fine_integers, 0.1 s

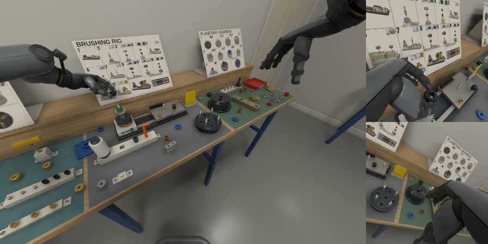R 510 -291 1209, 0 0 -100, 99 17 0, 96, tips 17 -13 122, 29 106 123, 6 107 125, -18 107 121. L 613 316 1079, 1 -71 -71, -98 -15 14, 11, tips 16 -28 123, 25 -65 125, 6 -45 64, -14 -42 57. Base. Head 0 42. Camera 134 0 1342, 74 0 -67, 0 -100 0
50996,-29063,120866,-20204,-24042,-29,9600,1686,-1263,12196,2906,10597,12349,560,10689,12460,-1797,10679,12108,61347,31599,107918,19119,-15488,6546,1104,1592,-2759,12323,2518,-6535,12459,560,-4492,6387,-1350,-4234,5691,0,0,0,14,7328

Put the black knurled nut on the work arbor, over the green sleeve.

51004,-29082,120889,-20204,-24042,-31,9600,1683,-1258,12197,2905,10594,12351,560,10686,12460,-1797,10676,12109,61062,31909,108092,19183,-15540,6487,0,1928,-4147,11991,2429,-5259,11986,560,-4500,6388,-1327,-4156,5731,-1,-1,-2,27,7328
